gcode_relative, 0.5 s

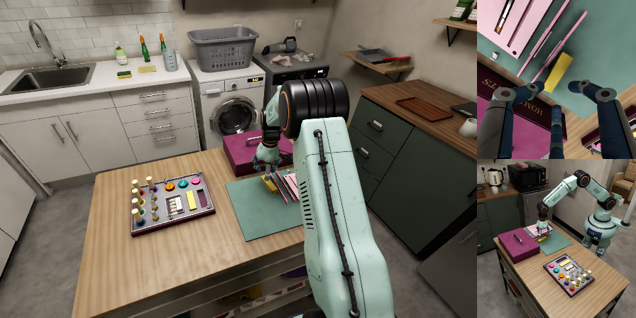R 508 -296 83, 0 0 -100, 13 99 0, 45, tips 0 -31 147, 26 15 146, -26 15 146. Base. Head -34 41. Camera 38 162 724, 62 -42 -66, -57 -82 0

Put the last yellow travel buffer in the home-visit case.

G91 G1 X0.5 Y1.3 Z-22.7 A0.0 B0.0 C0.5 S45.5
